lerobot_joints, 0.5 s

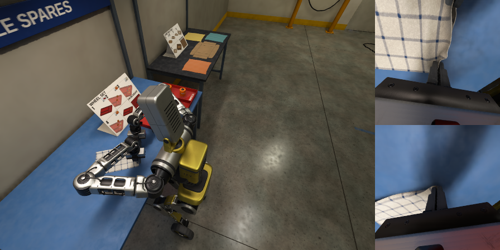R joints 107 34 -107 116 -72 68 139, 350 -59 23, -10 19 -98, -88 -47 0, 2. L joints 100 26 -97 128 -86 82 39, 290 49 17, 2 -2 -100, -88 -47 -1, 3. Torso joints 313. Base. Camera -219 475 1005, 25 -63 -74, -93 -37 0
{"right_j1.pos": 106.9, "right_j2.pos": 33.6, "right_j3.pos": -106.9, "right_j4.pos": 116.1, "right_j5.pos": -72.4, "right_j6.pos": 68.0, "right_j7.pos": 138.8, "right_grip.pos": 2, "left_j1.pos": 99.6, "left_j2.pos": 26.4, "left_j3.pos": -96.8, "left_j4.pos": 128.4, "left_j5.pos": -86.1, "left_j6.pos": 81.9, "left_j7.pos": 39.4, "left_grip.pos": 3, "t1.pos": 312.8, "forward.pos": 0.0, "left.pos": 0.0, "turn_left.pos": 0.0}

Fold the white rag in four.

{"right_j1.pos": 106.9, "right_j2.pos": 33.6, "right_j3.pos": -106.9, "right_j4.pos": 116.1, "right_j5.pos": -72.3, "right_j6.pos": 68.0, "right_j7.pos": 138.7, "right_grip.pos": 0, "left_j1.pos": 99.4, "left_j2.pos": 27.2, "left_j3.pos": -97.0, "left_j4.pos": 127.8, "left_j5.pos": -86.2, "left_j6.pos": 82.0, "left_j7.pos": 37.9, "left_grip.pos": 16, "t1.pos": 312.8, "forward.pos": -0.2, "left.pos": 0.0, "turn_left.pos": 0.0}
